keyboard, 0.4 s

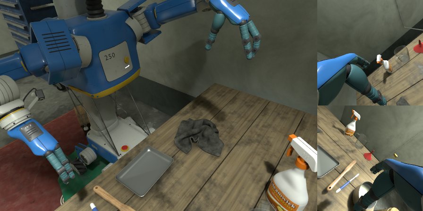R -293 431 357, 0 100 0, 79 0 -61, 96, tips 15 -12 123, 21 106 124, 4 106 125. L 173 221 547, 0 100 1, -79 0 61, 96, tips 15 12 123, 21 -106 124, 4 -106 125. Base. Camera 685, -4 58 81, 100 6 0

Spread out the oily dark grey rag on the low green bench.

R> d2 r1 w2 L> d2 w2
